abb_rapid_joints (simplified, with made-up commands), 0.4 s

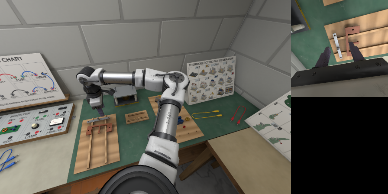R joints 34 101 -87 110 -79 89 -21, 673 172 117, 0 0 -100, -99 -12 0, 54. Torso joints 659. Base. Camera 252 -13 589, 72 -11 -69, -15 -99 0
MoveAbsJ [34.1,100.6,-87.4,109.9,-79.1,88.8,-20.8], v10, fine, tool0;
g_MoveTo 54.2;
Set_torso [658.9];
Set_base [0.0,0.0,0.0];

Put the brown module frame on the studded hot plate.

MoveAbsJ [32.6,100.1,-88.8,113.8,-80.2,87.0,-13.6], v100, fine, tool0;
g_MoveTo 70.2;
